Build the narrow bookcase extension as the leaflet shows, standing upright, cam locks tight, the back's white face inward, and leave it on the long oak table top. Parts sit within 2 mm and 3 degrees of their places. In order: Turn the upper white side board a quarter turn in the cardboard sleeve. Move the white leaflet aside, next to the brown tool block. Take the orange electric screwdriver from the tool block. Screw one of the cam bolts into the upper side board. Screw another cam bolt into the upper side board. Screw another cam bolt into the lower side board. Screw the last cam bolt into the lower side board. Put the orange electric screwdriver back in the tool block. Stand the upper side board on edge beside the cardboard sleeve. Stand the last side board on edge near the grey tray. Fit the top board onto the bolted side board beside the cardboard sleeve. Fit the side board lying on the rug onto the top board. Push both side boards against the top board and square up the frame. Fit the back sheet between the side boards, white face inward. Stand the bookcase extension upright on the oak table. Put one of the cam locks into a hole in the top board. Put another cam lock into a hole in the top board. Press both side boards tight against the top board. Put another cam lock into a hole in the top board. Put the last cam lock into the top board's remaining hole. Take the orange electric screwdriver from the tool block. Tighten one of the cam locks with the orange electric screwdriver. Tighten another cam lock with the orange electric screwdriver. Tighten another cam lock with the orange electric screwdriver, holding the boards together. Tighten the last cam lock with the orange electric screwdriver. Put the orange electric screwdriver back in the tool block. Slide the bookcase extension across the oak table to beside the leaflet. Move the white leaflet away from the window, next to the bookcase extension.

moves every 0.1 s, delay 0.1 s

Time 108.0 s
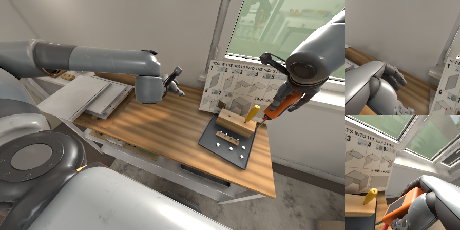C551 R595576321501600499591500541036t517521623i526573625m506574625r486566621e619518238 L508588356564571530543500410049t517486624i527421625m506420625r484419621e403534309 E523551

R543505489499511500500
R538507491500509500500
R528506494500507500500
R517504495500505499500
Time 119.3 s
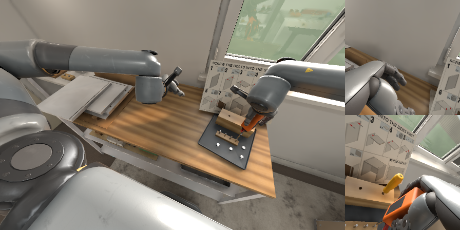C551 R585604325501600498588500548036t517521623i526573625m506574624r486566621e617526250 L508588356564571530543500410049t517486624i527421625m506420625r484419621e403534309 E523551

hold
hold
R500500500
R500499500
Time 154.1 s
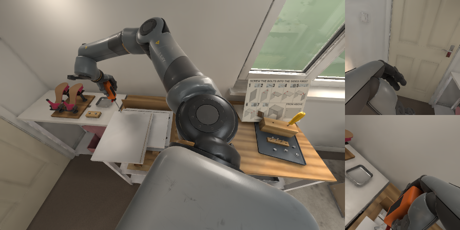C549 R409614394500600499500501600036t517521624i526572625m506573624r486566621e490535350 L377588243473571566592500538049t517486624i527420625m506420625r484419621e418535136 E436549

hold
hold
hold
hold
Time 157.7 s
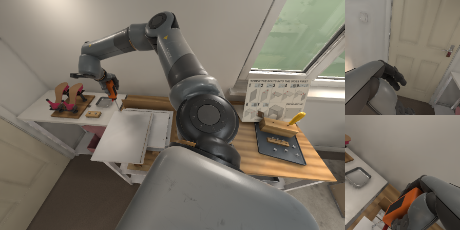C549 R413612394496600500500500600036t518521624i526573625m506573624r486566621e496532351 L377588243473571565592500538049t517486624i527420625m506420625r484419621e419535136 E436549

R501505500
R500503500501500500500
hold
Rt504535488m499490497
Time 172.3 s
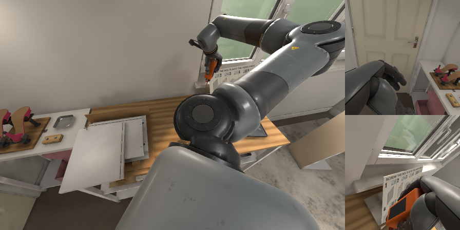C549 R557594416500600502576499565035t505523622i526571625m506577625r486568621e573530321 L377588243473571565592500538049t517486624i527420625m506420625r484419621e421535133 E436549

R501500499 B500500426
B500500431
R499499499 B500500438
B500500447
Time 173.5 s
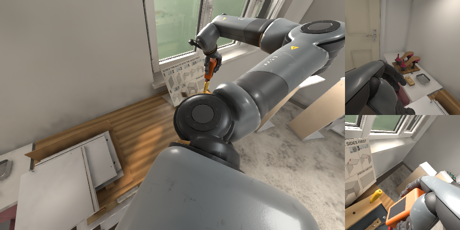C549 R557594416500600502576499565035t507522622i526571625m506576625r486567621e576530320 L377588243473571565592500538049t517486624i527420625m506420625r484419621e419535136 E436549

hold
R500508499
R500518498e497496502
R499528498t507533489e494493505
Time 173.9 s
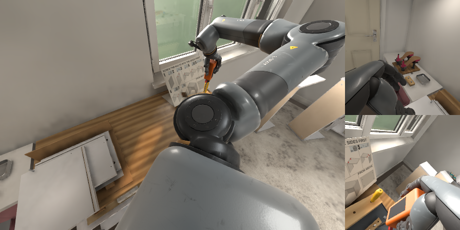C549 R557596416500600502576499564035t507522622i526571625m506576625r486567621e576530320 L377588243473571565592500538049t517486624i527420625m506420625r484419621e418535136 E436549

R500536497e494497508
R500543497e494502510
R500546497e490500514
R500542497e487496515
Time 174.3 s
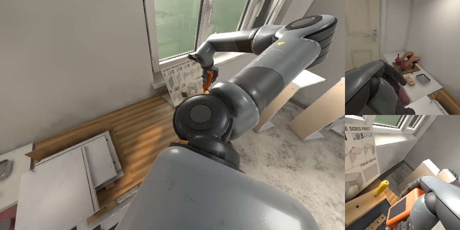C549 R557613415500600502576499565035t505523622i526571625m506577625r486568621e573529324 L377588243473571565592500538049t517486624i527420625m506420625r484419621e419535136 E436549

R500534497499500500500
R500525498
R499517499
R500509499
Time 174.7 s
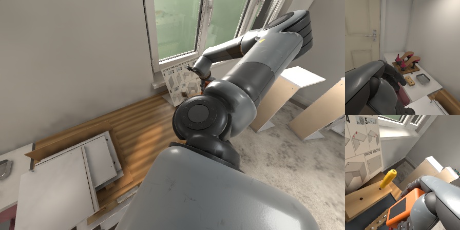C549 R557627414500600501576499565035t505523622i526571625m506577625r486568621e567528330 L377588243473571565592500538049t517486624i527420625m506420625r484419621e419535135 E436549

hold
hold
Rt510532490m500485495
hold
R498501501
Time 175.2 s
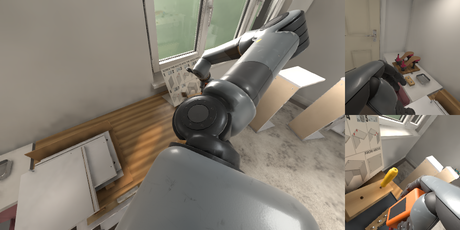C549 R557628414500600501576499565035t505522622i526571625m506577625r486568621e566529332 L377588243473571565592500538049t517486624i527420625m506420625r484419621e418535136 E436549

R497503502
R497503503
R498503503
hold
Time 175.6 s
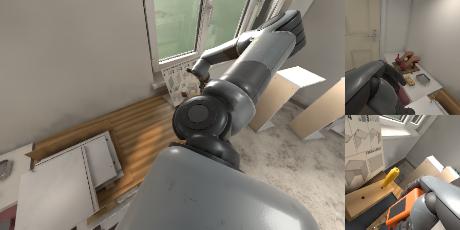C549 R556629415500600501576499565035t506522622i526571625m506576625r486567621e565529333 L377588243473571565592500538049t517486624i527420625m506420625r484419621e419535136 E436549

hold
R500499499
hold
hold
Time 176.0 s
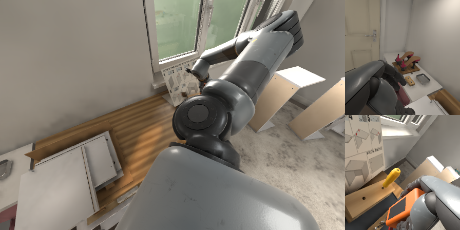C549 R556629416500600501576499565035t506522622i526571625m506576625r486567621e564529334 L377588243473571565592500538049t517486624i527420625m506420625r484419621e419535136 E436549

R500502499
R500504499
R500505499
R500504499
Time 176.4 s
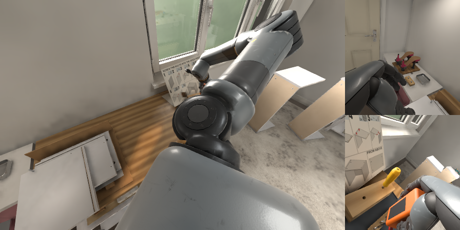C549 R556630415500600501576499565035t506522622i526571625m506576625r486567621e564529334 L377588243473571565592500538049t517486624i527420625m506420625r484419621e419535136 E436549

hold
R500501500t507533490m500486496
hold
hold
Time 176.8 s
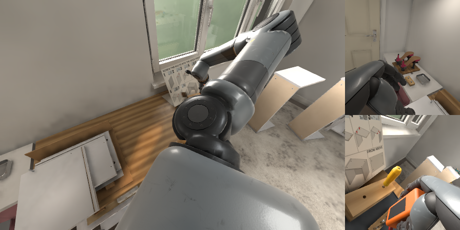C549 R556631415500600501576499565035t506522622i526571625m506576625r486567621e564529335 L377588243473571565592500538049t517486624i527420625m506420625r484419621e419535136 E436549

R499493500
R500484499
R501477499
R501475499e513498485
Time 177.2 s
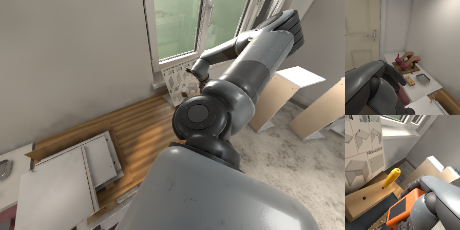C549 R556628415500600501576499565035t505522622i526570625m506576625r486567621e565529333 L377588243473571565592500538049t517486624i527420625m506420625r484419621e419535135 E436549

R500479499
R500484500
R500491500
Rt510533490
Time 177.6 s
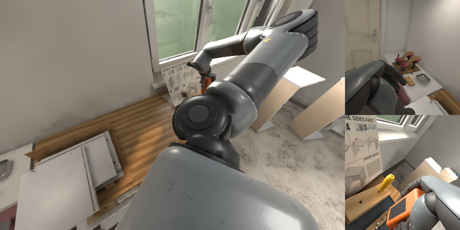C549 R556619415500600501576499565035t505522622i526570625m506576625r486567621e569528329 L377588243473571565592500538049t517486624i527420625m506420625r484419621e418535136 E436549

R499500500
hold
R499499499
R496491498
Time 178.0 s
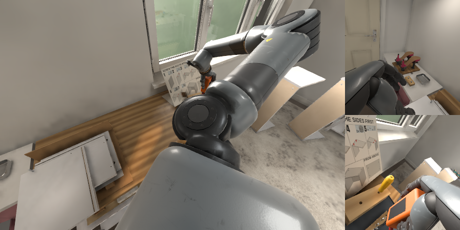C549 R556618415500600501576499565035t505522622i526570625m506576625r486567621e569527328 L377588243473571565592500538049t517486624i527420625m506420625r484419621e419535136 E436549

R492482495501498500500
R487472492501497500500
R480466490500496500500e510497485
R467469492500494500500e505499493
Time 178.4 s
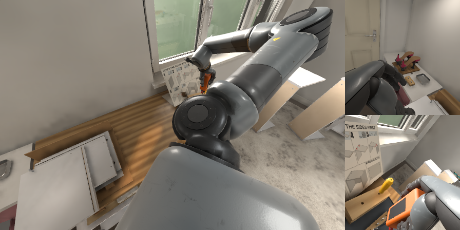C549 R552611414500600502575499567035t505522622i526570625m506576625r486567621e571526324 L377588243473571565592500538049t517486624i527420625m506420625r484419621e418535135 E436549

R456477496500492501500e498500503
R448489500500491500500e490501514
R445497503500491500500e485502520
R445500504500491500500e481502523
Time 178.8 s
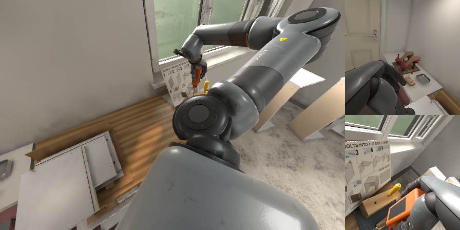C549 R534601412499600502567499574035t505522622i526570625m506576625r486567621e570526326 L377588243473571566592500538049t517486624i527420625m506420625r484419621e418535136 E436549

R445500503500491500500e479503523
R445500500500491500500
R445500498500491501500
R445500496500490501500
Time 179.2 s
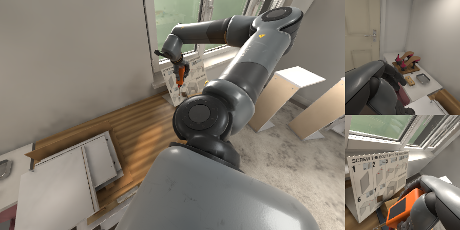C549 R510601413499600502556499583035t505522622i526570625m506576625r486567621e561527336 L377588243473571565592500538049t517486624i527420625m506420625r484419621e418535136 E436549

R445500493500490500500
R446500490500491500500
R448500487501491500500
R449500484501490500500
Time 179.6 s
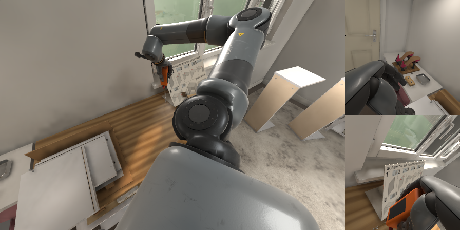C549 R486602411499600501544500590035t505522622i526570625m506576625r486567621e550529344 L377588243473571565592500538049t517486624i527420625m506420625r484419621e419535135 E436549

R449499482500490500500
R449499482500490501500
R449499482500491501500
R449499480500491500500e467501509
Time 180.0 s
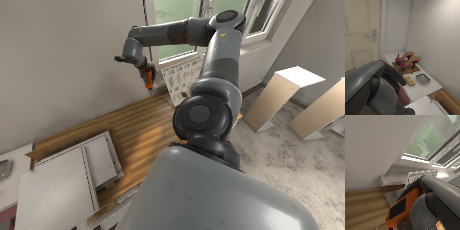C549 R463602404499600501530499595035t505522622i526570625m506576625r486567621e538531350 L377588243473571565592500538049t517486624i527420625m506420625r484419621e419535136 E436549

R450499479500490500500e466500507
R451499476501490500500
R453500474501490500500
R454499472500490501500
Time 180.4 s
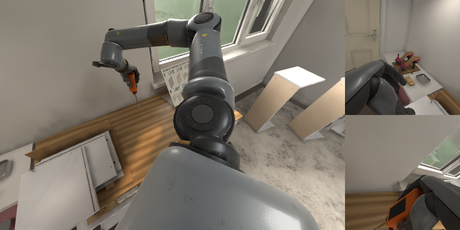C549 R441602395499600501516499599035t505522622i526570625m506576625r486567621e523532354 L377588243473571565592500538049t517486624i527420625m506420625r484419621e419535136 E436549

R456499470500490501500
R456500468500490500500
R456500468500490500500
R457499467500490500500e466500494
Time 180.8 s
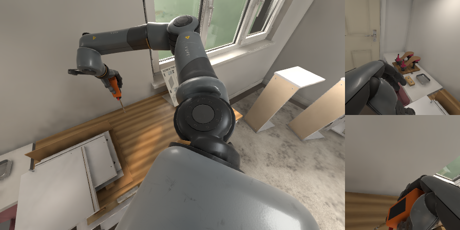C549 R421602382498600501501499600035t505522622i526570625m506576625r486567621e509534354 L377588243473571565592500538049t517486624i527420625m506420625r484419621e418535136 E436549

R458499467500490500500e466499492
R459500465500490501500
R460500463500490501500
R462501462500490500500
